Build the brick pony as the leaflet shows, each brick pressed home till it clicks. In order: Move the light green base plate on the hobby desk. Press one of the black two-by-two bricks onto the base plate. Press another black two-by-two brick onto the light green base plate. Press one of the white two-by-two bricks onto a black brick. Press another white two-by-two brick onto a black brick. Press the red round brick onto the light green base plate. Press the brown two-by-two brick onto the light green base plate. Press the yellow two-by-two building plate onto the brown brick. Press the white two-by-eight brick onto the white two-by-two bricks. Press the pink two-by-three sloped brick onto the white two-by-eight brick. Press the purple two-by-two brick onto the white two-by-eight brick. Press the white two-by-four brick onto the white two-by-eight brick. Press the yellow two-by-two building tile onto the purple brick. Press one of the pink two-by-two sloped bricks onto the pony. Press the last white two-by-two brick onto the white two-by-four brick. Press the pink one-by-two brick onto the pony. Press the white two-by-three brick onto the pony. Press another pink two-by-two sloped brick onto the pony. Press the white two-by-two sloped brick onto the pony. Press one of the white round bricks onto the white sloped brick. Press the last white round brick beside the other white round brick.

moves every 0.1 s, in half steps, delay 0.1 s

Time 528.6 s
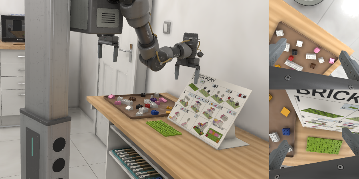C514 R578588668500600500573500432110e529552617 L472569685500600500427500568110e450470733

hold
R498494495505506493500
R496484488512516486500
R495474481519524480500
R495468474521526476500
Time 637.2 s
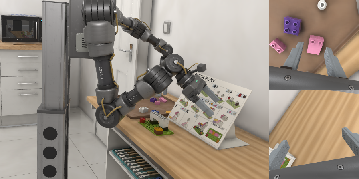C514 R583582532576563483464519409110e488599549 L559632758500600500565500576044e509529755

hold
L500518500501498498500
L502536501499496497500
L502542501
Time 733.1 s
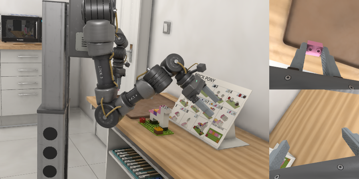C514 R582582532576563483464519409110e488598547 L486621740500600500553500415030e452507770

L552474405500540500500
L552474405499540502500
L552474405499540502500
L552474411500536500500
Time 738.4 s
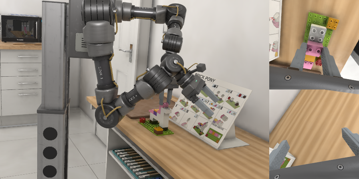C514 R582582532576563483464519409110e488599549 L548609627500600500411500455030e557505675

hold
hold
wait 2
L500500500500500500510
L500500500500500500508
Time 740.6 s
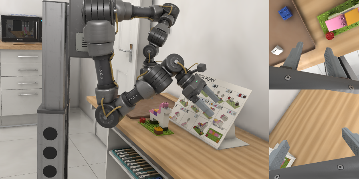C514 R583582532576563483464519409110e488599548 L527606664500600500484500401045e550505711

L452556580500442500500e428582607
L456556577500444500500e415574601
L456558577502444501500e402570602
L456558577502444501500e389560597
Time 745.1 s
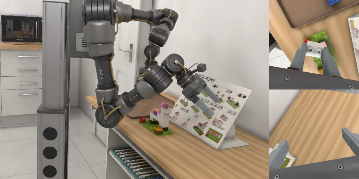C514 R583582532576563483464519409110e488599548 L531604657500600500599500487030e550511710

L546480419498462499500
L546488419498462499500
L547494418500462500500e516488424
L548498416500462500500e513474415
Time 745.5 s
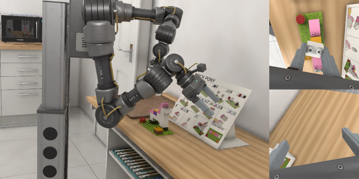C514 R583582532576563483464519409110e488599548 L540600640500600500599500515030e555507695

L547498418498462499500e508474421
L541500426499466497500e504496432
L535504441501472498500e503508445
L521512465500482500500
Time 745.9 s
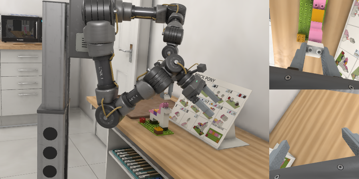C514 R583582532576563483464519409110e488599549 L549600624500600500592500539030e557504679

L511518483
L502520494
L500516500
L499510502
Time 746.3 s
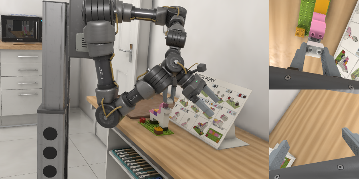C514 R583582532576563483464519409110e488599549 L551604621500600500590500544030e557507674

hold
hold
hold
L497506501500498500500
L497514501
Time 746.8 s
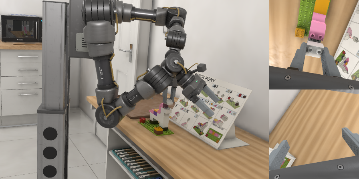C514 R583582532576563483464519409110e488599549 L551605621500600500590500544030e557508674

L499518502
L499518502
L499518502
L499516502
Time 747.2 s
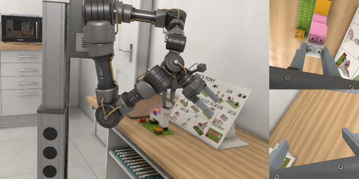C514 R583582532576563483464519409110e488599549 L551608621500600500589500545030e557510674

L499512502
L500508500
L500510500
L500516500
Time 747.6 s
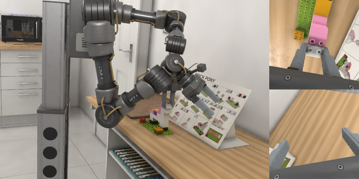C514 R583582532576563483464519409110e488599549 L551611621500600500589500545030e557512674

L500520500
L500520500
hold
hold
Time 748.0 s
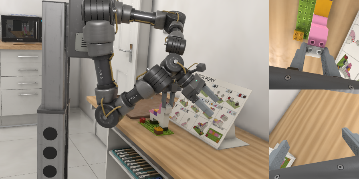C514 R582582532576562483464519409110e488599548 L551611621500600500589500545030e557513674

L500512500
L500506500
hold
L500504500
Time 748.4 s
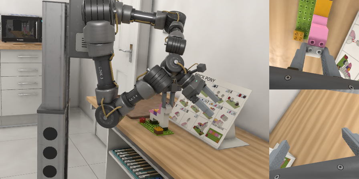C514 R583582532576563483464519409110e488599549 L551611621500600500589500545030e557513674

hold
hold
L500504500500500500510
L500504500500500500508
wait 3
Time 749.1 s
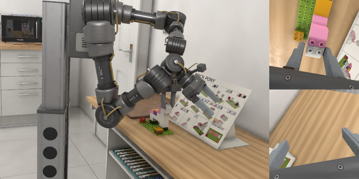C514 R583582532576563483464519409110e488599549 L551612621500600500589500545038e557514674

hold
L500490500
L500470500
L499454513500498500500e502458516
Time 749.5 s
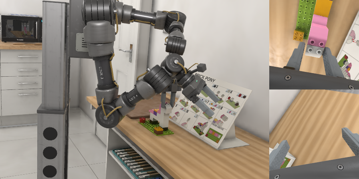C514 R583582532576563483464519409110e488599549 L551610621500600500589500545038e557513674

L497444538500494500500
L495454569500490500495
L493476597500488500500
L494496610500486500493
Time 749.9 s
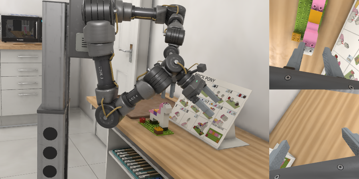C514 R583582531576563483464519409110e488599548 L550601631500600500587500549038e557505682

L494504614499484502500e476496611
L492508614501484503500e470496609
L491510613502486501500e464502604
L491516611500486500497e457506605
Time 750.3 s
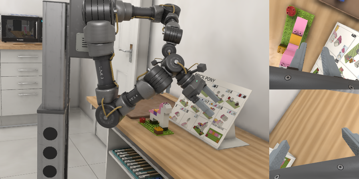C514 R583582532576563483464519409110e488599549 L549602654500600500581500558031e552504705

L493520612500484500500
L493524612500484500500
L491528611502486501500
L492530609502486501500
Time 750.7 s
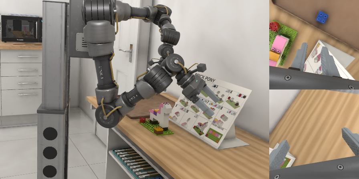C514 R583582532576563483464519409110e488599548 L548606677500600500574500567028e542506726

L493530607500484500500
L493530607501484498500e429512573
L490532608500486500500e430504566
L492530609500486500500
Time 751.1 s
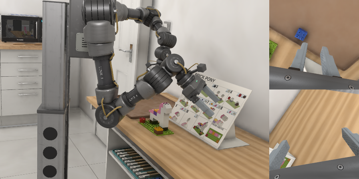C514 R583582532576563483464519409110e488599548 L547612699500600500567500574028e528509744

L494530610500484500500
L493530607500484500500
L492530609503486499500e429526542
L493530607503486499500e439522533
